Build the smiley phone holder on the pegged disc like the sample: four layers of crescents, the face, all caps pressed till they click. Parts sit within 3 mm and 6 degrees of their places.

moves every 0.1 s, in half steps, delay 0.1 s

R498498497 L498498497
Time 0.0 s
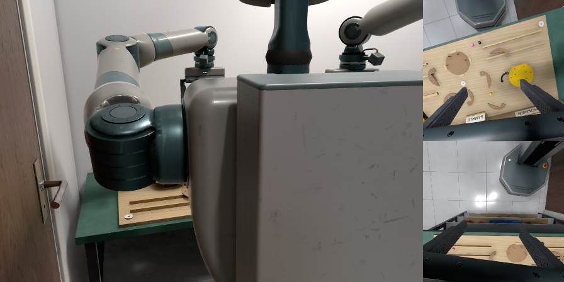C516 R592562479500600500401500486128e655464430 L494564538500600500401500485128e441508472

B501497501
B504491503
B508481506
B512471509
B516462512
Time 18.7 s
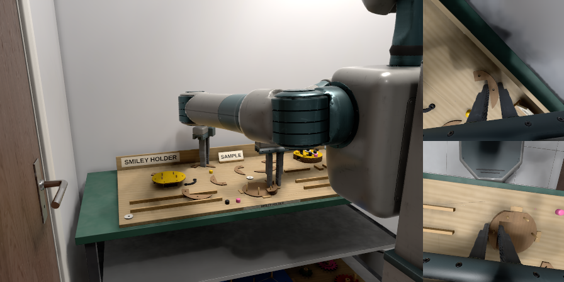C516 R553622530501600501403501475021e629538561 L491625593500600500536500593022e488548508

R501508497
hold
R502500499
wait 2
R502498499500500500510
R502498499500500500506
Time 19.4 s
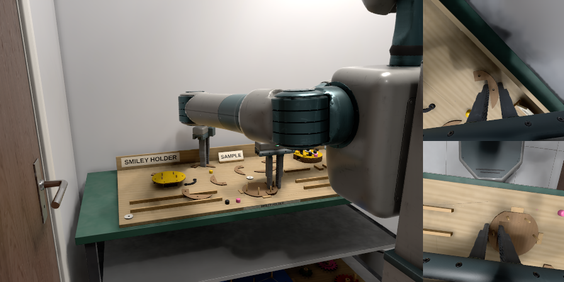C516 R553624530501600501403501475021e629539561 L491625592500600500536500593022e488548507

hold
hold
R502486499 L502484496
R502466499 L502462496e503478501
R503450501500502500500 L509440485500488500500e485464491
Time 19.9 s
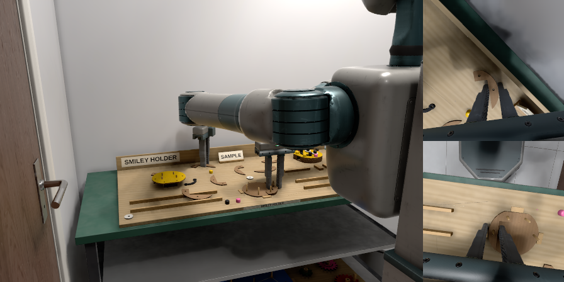C516 R553624530501600501403501475027e629539561 L491625592500600500536500593022e488547507

R504446502 L521426461500468500500e458456474
R507458519500510500500 L535434434500444500500e435464455
R511474540500518500500 L546456414500424500500e426478444
R514488562500528500506e521496504 L552480401499412498500e431488444
R519496582501536502500e540502508 L558494395499404498500e436496445
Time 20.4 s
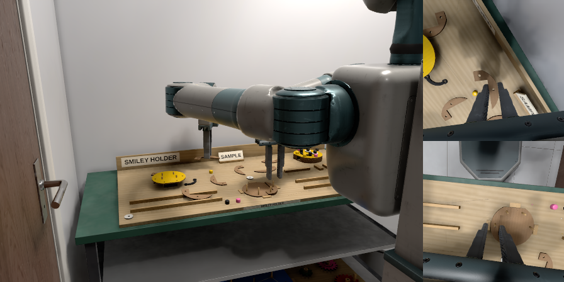C516 R554615533501600501402501479027e631533562 L495613584499600501512499599022e477539501

R522498601501544502500 L562498390499400498500e443496448
R528498614501550502500 L562498387499398498500
R527496622501552502500 L565498383498396497500
R529496625501554502500 L564498382498394497500
R528500626501556502500 L564498382496394498500
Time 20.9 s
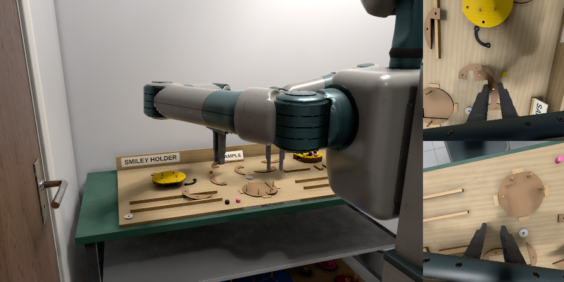C516 R558615553501600501400501510033e640534563 L507612563499600502445498584022e465538489

R528500626501556502500e521506504 L564500382497392499500e475500471
R529500628501556502500e511506503 L566500382497392499500
R531500631500556500500e503504501 L565500381499392498500
R532502633502558499500 L565500381499394498500
R529512628503556501500 L558502395499404498500
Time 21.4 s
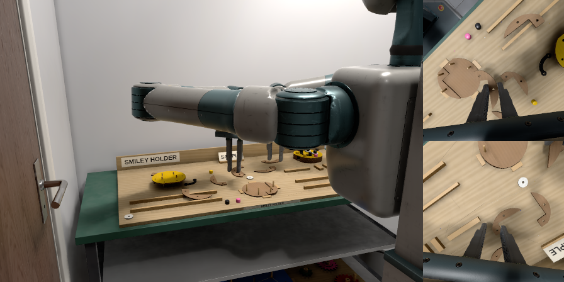C516 R563615580501600499412501548033e645535564 L520612539499600501403499523022e458538481

R525530611503550501500 L546506418496424498500
R519538582503536501500 L530512446496450498500
R511530549503522501500 L517518471499474498500
L508518486
hold
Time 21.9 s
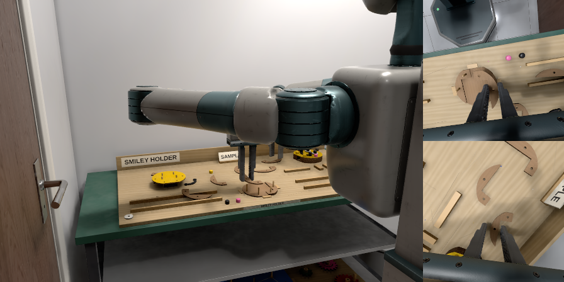C516 R567620601501600499432501573033e643539564 L529614524500600500404500474022e457540479

hold
L502500499
hold
hold
hold
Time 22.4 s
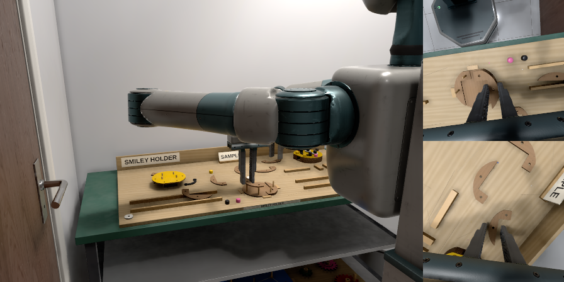C516 R567621602500600500433500574033e643540564 L529616523500600500404500473022e457541479

hold
L502498499
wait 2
R503500498 L500502500
R503504498 L500506500
R502508496 L500510500
R501512497 L502510499
R501512497 L502512499
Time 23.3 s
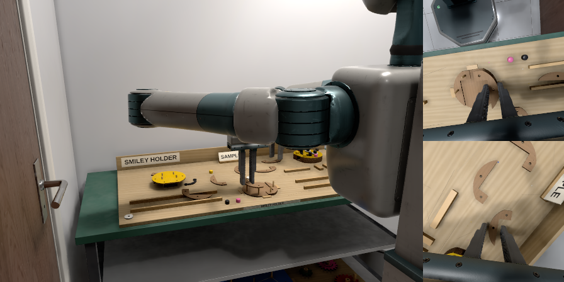C516 R567622602500600500433500574033e643540564 L529617524500600500404500473022e457542479

R502512499 L502512499
R503512498 L502512499
R503512498 L502512499
R502508496 L502512499
R501504497 L502512499
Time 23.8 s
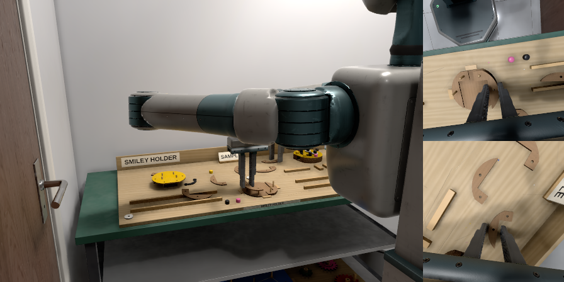C516 R567625602500600500433500574033e643542564 L529620524500600500404500473022e457544479

L502512499
L502512499
R502498499498500501483 L502512499
L501510497
L501508497
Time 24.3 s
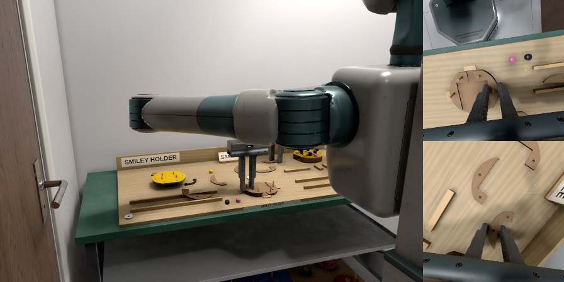C516 R567625602500600500433500574021e643543564 L529623524500600500404500473022e457545479

hold
R502498499500500500494 L502502499
hold
hold
hold
hold
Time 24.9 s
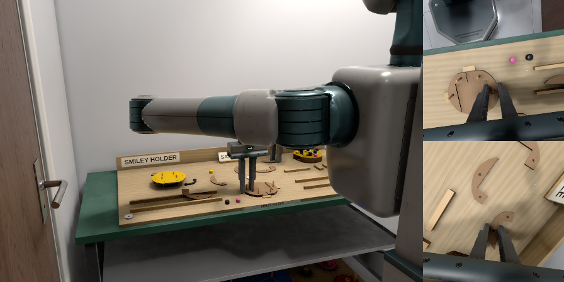C516 R567625602500600500433500574021e642543564 L529624524500600500404500473022e457546479

hold
L502498499498500501510
L502498499498500501506
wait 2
R501486495500498500500 L502486496
R501464490500496500500 L501464497
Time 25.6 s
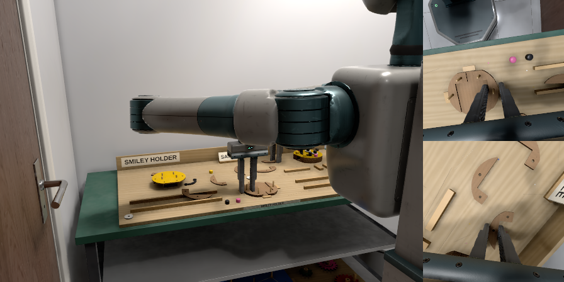C516 R567625602500600500433500574021e642543564 L529624524500600500404500473028e458546479

R497440472500488500500e505464501 L500448500e495466499
R490426441500476500500e511454503 L497446502e497472499
R483436403500458500500e513454502 L482458516500502500500e495470496
R475458367500442500500 L459476537500504500500
R469482346499432498500 L430488566500506500506
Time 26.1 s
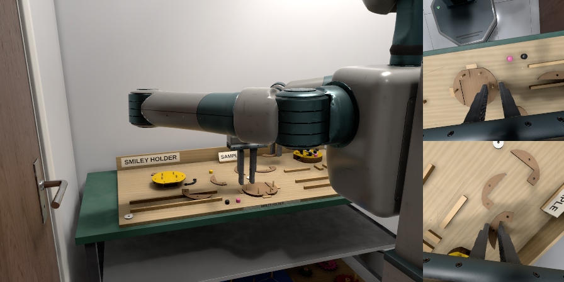C516 R566615594500600500424500565021e645535564 L528616524500600500404500473028e457541479

R467494335499428498500 L404496589500510500500
R466498333497426499500 L391504602500510500500
R467500330497426499500e465500496 L388514601501512502500
R469500329497426499500e449500493 L405524586501510502500
R467498330497426499500e440496490 L431532560
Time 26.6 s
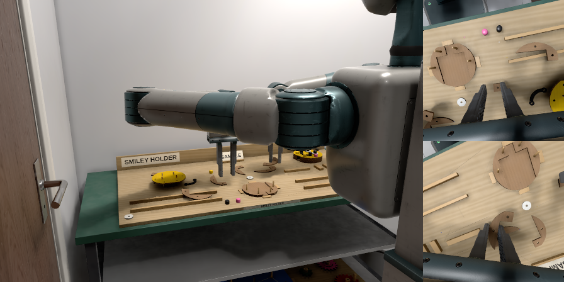C516 R559613562500600501402500521021e643533564 L510616541501600499402501479034e455540477

R472500346497432499500 L459530537e510516513
R477506374497444499500
R485510411498460501500
R493520446
R499520475500490500500
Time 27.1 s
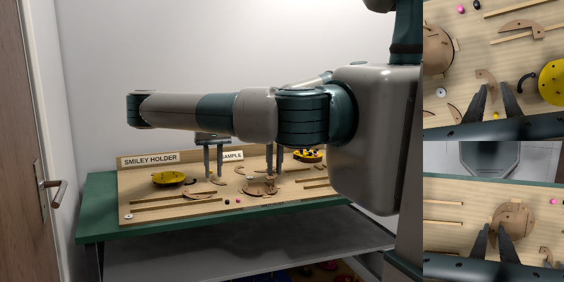C516 R554614533501600500403501477021e632532562 L500621550500600499402500482034e456542478

hold
hold
R502500499
hold
hold
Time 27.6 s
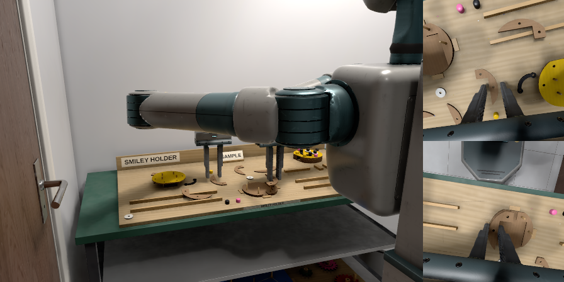C516 R553616530501600500404501473021e630534561 L500621550500600500402500482034e456542478

R502500499 L502500499
R502504499 L502504499
R502508499 L502508499
R503512501 L502510499
R503512501 L502510499
R502512499 L502510499
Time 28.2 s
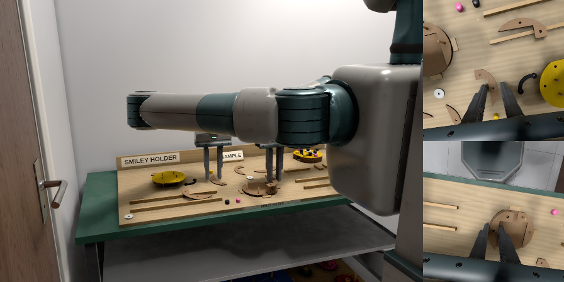C516 R553618530501600500404501473021e630535561 L500622550500600499402500482034e456543478

R502512499 L502510499
R502512499 L503510498
R503512498 L503510498
R503512498
R503512498 L502502499500502500484
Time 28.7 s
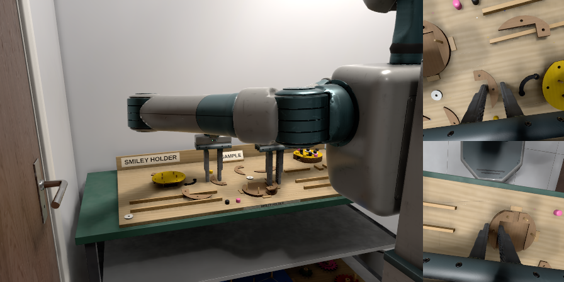C516 R553621530501600500404501473021e630537561 L500625550500600500402500482034e456545478

R502512499 L502498499
R502510499
hold
L503498498501500502493
L503498498501500502504
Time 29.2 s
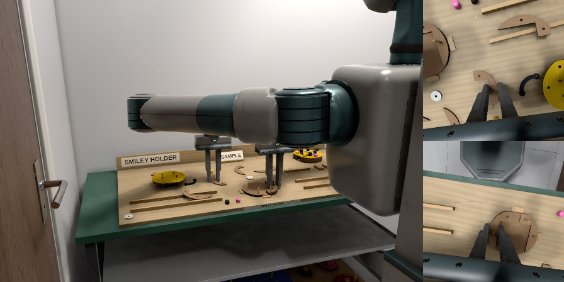C516 R553623530501600500404501473021e629538561 L500625550500600500402500482022e457545478

hold
L502498499
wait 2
R502498499500500500510
R502498499500500500506
hold
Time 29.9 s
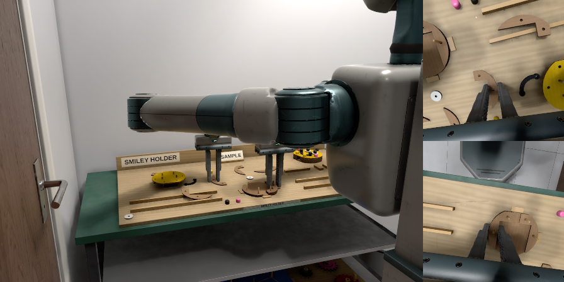C516 R553623530501600500404501473029e630538561 L500625550500600500402500482022e457545478

hold
R502486499
R503466498
R502452503499496503500
R503452512499486503500
R504464537500464500500
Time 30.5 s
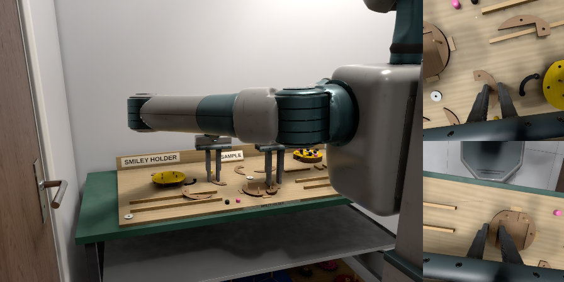C516 R553619530501600500404501472027e630536561 L500625550500600500402500482022e457545478

R505480565500434500500
R506492590500410500506 L503490498
R506498602500394500500 L506474494
R507498608500390500500 L511454491500498500500
R507498608500386500500 L528440476
